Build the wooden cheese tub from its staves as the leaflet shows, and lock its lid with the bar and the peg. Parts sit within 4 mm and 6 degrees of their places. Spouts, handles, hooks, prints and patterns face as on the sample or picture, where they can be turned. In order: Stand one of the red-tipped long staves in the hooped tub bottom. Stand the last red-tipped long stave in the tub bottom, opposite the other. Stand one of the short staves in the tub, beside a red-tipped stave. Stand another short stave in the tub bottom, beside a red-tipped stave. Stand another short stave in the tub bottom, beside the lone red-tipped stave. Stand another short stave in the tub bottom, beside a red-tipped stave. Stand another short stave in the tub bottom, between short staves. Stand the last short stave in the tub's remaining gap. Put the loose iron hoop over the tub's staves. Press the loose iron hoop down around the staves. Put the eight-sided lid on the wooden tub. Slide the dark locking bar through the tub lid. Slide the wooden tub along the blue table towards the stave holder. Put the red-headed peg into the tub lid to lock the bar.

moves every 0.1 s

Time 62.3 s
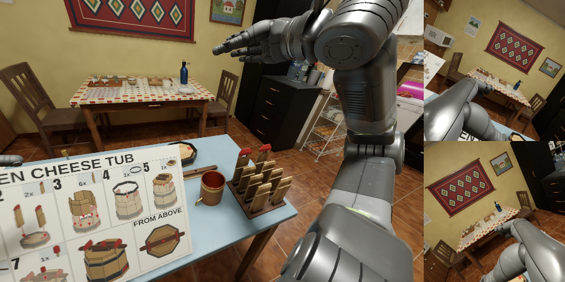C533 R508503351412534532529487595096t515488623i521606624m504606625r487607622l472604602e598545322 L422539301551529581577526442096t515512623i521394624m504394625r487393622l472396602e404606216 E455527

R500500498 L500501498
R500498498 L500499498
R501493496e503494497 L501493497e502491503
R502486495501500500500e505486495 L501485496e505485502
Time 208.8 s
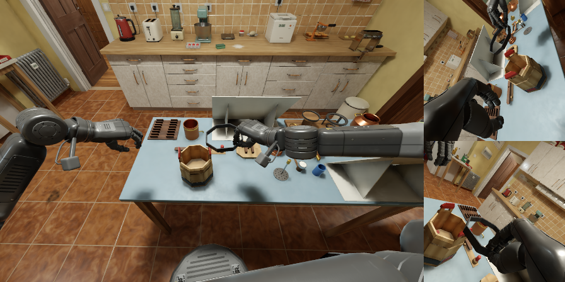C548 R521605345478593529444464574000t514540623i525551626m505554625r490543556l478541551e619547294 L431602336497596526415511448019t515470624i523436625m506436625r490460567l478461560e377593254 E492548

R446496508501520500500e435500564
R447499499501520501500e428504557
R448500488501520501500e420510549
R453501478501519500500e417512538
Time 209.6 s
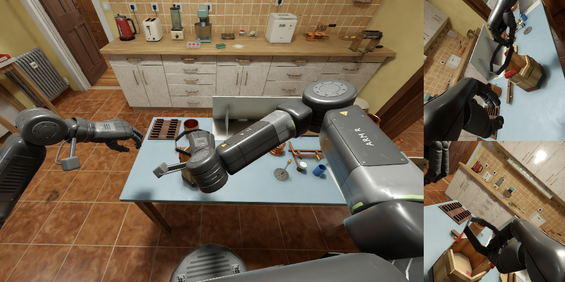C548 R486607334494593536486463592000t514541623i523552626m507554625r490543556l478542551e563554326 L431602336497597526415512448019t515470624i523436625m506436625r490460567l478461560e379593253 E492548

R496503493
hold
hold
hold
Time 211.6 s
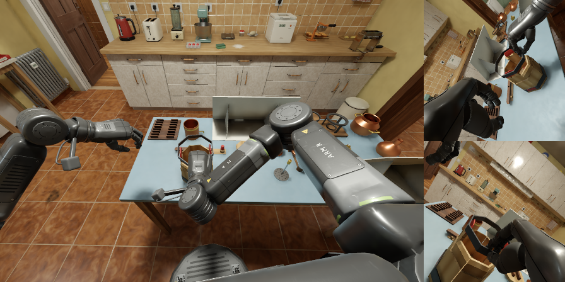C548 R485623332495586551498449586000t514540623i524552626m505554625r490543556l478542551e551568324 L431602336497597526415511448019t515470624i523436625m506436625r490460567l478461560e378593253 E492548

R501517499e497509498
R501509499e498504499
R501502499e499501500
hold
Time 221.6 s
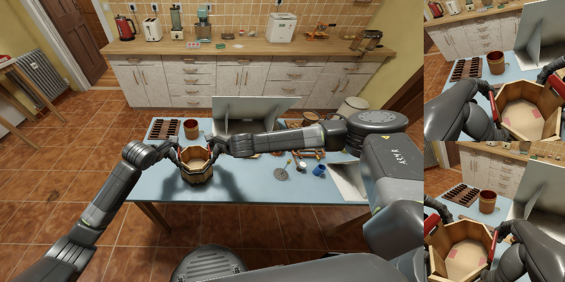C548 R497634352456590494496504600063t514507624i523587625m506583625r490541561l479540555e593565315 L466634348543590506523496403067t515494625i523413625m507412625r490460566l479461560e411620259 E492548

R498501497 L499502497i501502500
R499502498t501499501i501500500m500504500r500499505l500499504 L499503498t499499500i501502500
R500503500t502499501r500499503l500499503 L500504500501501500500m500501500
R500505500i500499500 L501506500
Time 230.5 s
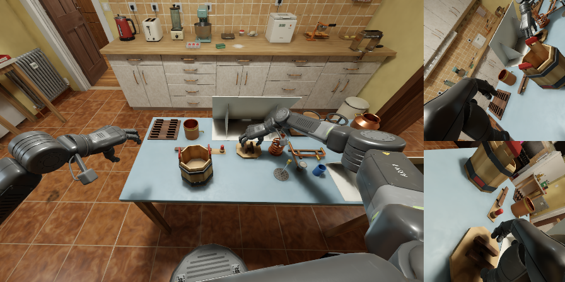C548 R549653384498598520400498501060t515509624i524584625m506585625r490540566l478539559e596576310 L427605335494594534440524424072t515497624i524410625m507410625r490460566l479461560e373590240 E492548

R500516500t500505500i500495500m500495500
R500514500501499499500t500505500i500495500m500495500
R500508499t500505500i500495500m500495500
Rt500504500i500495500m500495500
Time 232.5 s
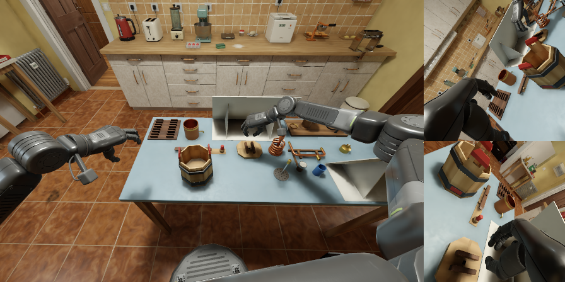C548 R546633383504598521402499522018t516531623i523563625m506564624r490540563l479539557e606560307 L426605335494594534440524424072t515497624i524410625m507410625r490460566l479461560e372590240 E492548

R473463487500520501500t500503500i500496500m500496500e503464500
R468467484500520501500t500505500i500495500m500496500e497467503
R466474482499519500500t500505500i500495500m500495500e491472506
R465476482500519500500t500504500i500495500m500495500e488479508
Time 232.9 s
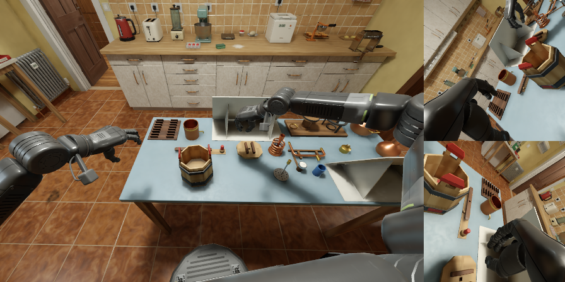C548 R533618376509598519413499550012t515532624i524559625m506560625r490541566l479539560e606547308 L426605335494594534440524424072t515497624i524410625m507410625r490460566l479461560e373590240 E492548

R464480481500520500500t500504500i500495500m500495500e485486510
R462479481500520501500t499504500i500494500m500495500e478488514
R461481481500520501500t499504500i500495500m500495500
R461481481500520500500t500504500i500496500m500495500
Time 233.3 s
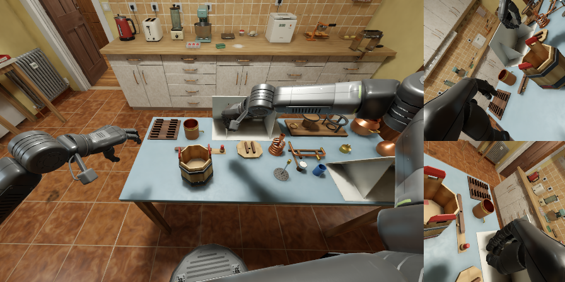C548 R518610368514598516430498572002t515537624i524553626m506554625r490541566l479539560e598541313 L427605335494594534440524424072t515497624i524410625m507410625r490460566l479461560e373590240 E492548

R461480481500520500500t500504500
R461480480500520500500t500505500
R462481480500520500500t500501499i499498499e455485516
R462483480500520500500t501508497i499495498m500496498r500500499l500500499
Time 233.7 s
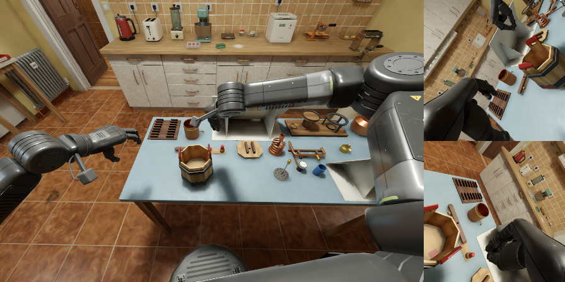C548 R502602360518598511453498588000t515541625i524551626m506551626r490541566l479539560e581537320 L427605335494594534440524424072t515497624i524410625m507410625r490460566l479461560e373590240 E492548

R461485480500520500500t502514494i498493497m499493496r500500497l501500497
R461494479500519500500m499493496
R464507481500517500500t500504499i499498499m500498499r500500497l501501497e446502507
R472519485500514500500t500502500i499499500m501499500r500500497l501500497
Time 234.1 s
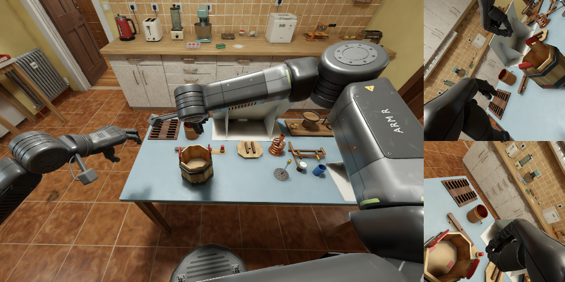C548 R486600352521598506478498598000t515542623i524549625m505549624r490540563l479539557e560535324 L427605335495594534440524424072t515497624i524410625m507410625r490460566l479461560e373590240 E492548

R484523491500508500500l500500498
R495519495500503501500r500501498l500501498
R501510498l500501499
Ri500498499
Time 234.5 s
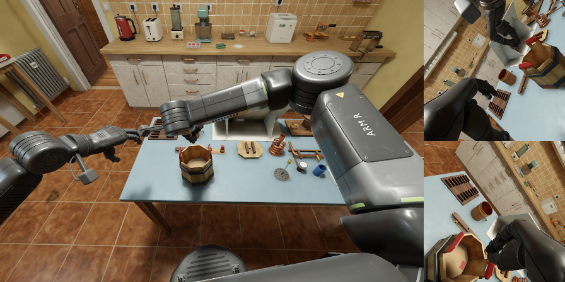C548 R482608350521598505486498599000t515541624i523550626m507550625r490541560l479540554e553539325 L427605335495594534440524424072t515497624i524410625m507410625r490460566l479461560e373590241 E492548

Rl500500501
Rr500500501
R501499500
R509500504500499500500t500496500i501506501m500506501r500500501l500499501
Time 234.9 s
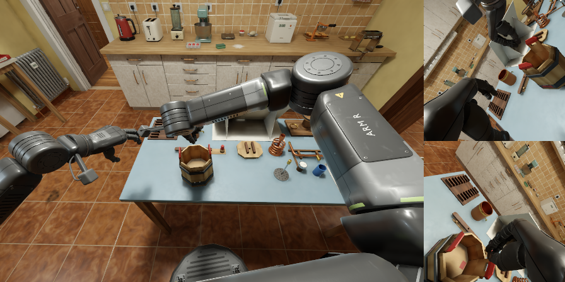C548 R482608350521598505486498599000t515541624i524550625m507550625r490541561l478540555e552540325 L427605335495594534440524424072t515497624i524410625m507410625r490460566l479461560e373590240 E492548

R519503508500497500500t500481501i502519502m501518501r500500502l500500502
R528508511500491500500t500470500i502532501m501528500r500499505l500500503
R532513513500485500500t500472500i500528500m499528500e539501497
R532515514500482500500i498518498m499519499r500500502
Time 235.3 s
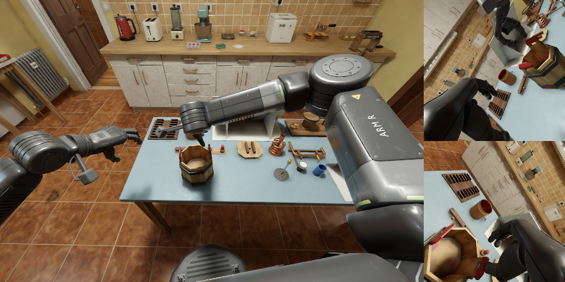C548 R491612355520598507474499597046t515516625i526578627m507576626r490540565l478540558e564540325 L427605335495594534440524424072t515497624i524410625m507410625r490460566l479461560e373590240 E492548

R530515513500481500500r500500501l500500501
R528515512500481500500i499502499
R529515512500481501500
R529515511500481501500l501499501 L501499499
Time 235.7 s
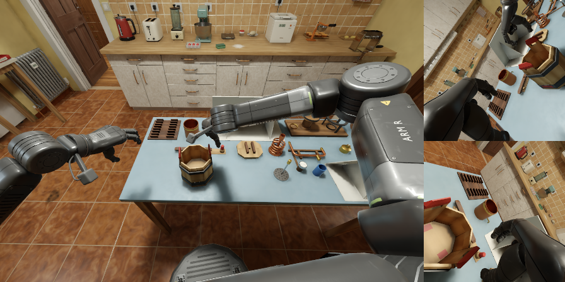C548 R502618361518598512449499586061t515509624i524584625m506585625r490540566l478540559e580543321 L427605335495594534440524424072t515497624i524410625m507410625r490460566l479461560e373590240 E492548

R530516512500481500500e531503488
R529515512500481500500
R529515512500481501500
R529515512500481501500
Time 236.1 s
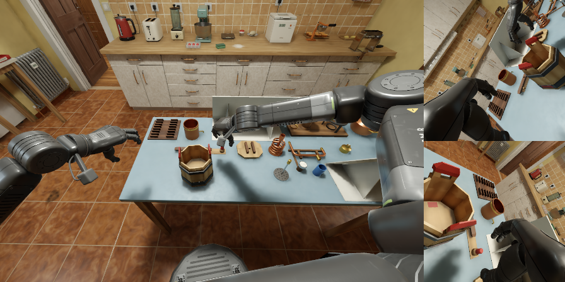C548 R514625366514598516427499569061t515509624i524584625m506585625r490540566l479539559e592545316 L427605335495594534440524424072t515497624i524410625m507410625r490460566l479461560e373590240 E492548

R528516512500482500500
R526514511500483500500e512501493
R524513510500483500500e507501496
R523512510500484500500e507505496
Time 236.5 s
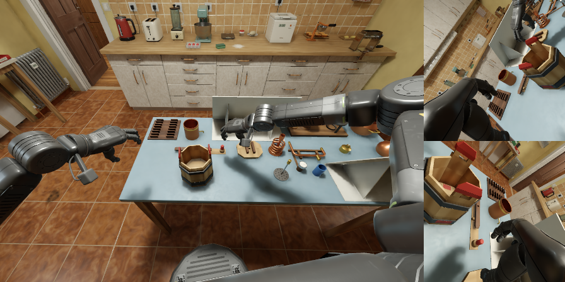C548 R523631370510598518414499551061t515509624i524584625m506585625r490540566l479539559e597545314 L427605335495594534440524424072t515497624i524410625m507410625r490460566l479461560e373590240 E492548

R521511511501486500500e511516494
R520511509501486500500e514531492
R523511509500485500500e515539489
R526514510500483500500
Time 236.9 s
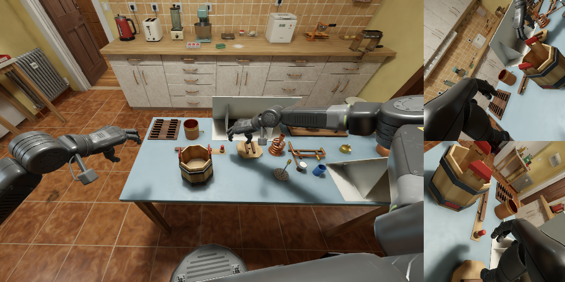C548 R533637376505598520405499530061t515509624i524584625m506585625r490540566l479539559e602556311 L427605335495594534440524424072t515497624i524410625m507410625r490460566l479461560e373590240 E492548

R529516512500481500500
R528517512501480500500
R526517512501482500500
R525519511501486500500
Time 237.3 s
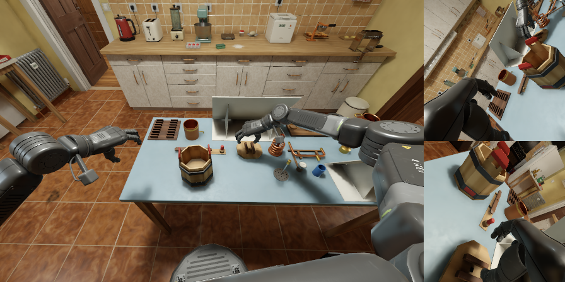C548 R544644381500598521400499505061t515509624i524584625m506585625r490540566l479539559e601569309 L427605335494594534440524424072t515497624i524410625m507410625r490460566l479461560e373590240 E492548

R519520509500492500500
R512520505500496500500
R505515501
R502507499
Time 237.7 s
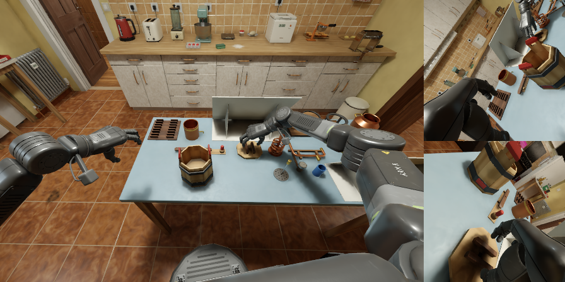C548 R550652384497598520400498497061t515509624i524584625m506585625r490540566l479539559e596576310 L427605335494594534440524424072t515497624i524410625m507410625r490460566l479461560e373590240 E492548

hold
hold
R500506500
R500513500
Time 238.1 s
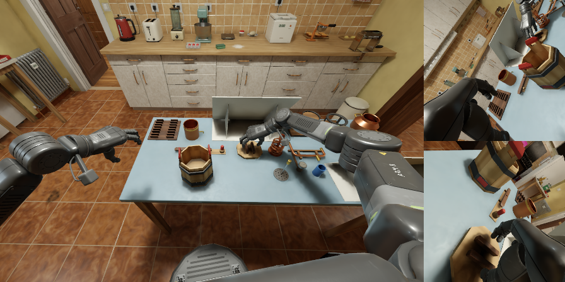C548 R550654384498598521400498497061t515509624i524584625m506585625r490540566l479539559e596577311 L427605335494594534440524424072t515497624i524410625m507410625r490460566l479461560e373590240 E492548

R500516500501499500500
R500514500
R501509499
hold
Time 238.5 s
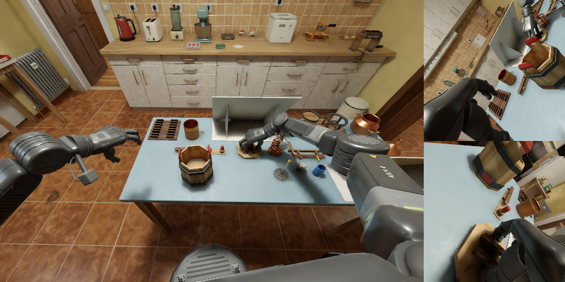C548 R550659384497598521400498496061t515509624i524584625m506585625r490540566l479539559e593580311 L427605335495594534440524424072t515497624i524410625m507410625r490460566l479461560e373590240 E492548

hold
Rt500503500i500497500m500497500
Rt500505500i500495500m500495500
Rt500505500i500495500m500495500
Rt500505500i500495500m500495500
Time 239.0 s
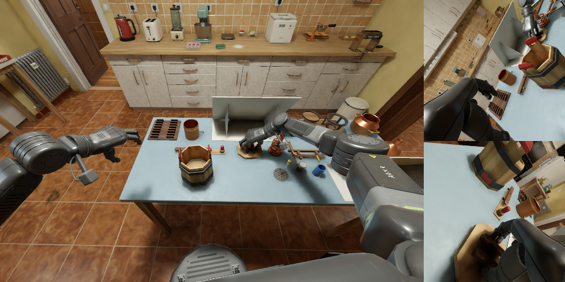C548 R550659385497598521400498496054t515512624i524582625m506581625r490540566l479539559e593581311 L427605335495594534440524424072t515497624i524410625m507410625r490460566l479461560e373590240 E492548

R501500499t500504500i500495500m500495500
Rt500504500i500495500m500495500e500496503
Rt500499500i500495500m500495500
R501501499500500499500i500495500m500495500
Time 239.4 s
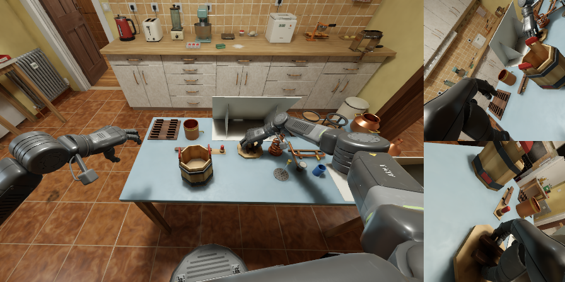C548 R550659385497598521400498496048t515514625i524579625m506575625r490540566l479539559e592579312 L427605335495594534440524424072t515497624i524410625m507410625r490460566l479461560e373590240 E492548

Ri500495500m500495500
Ri500495500m500495500
Ri500495500m500495500
Ri500495500m500501500
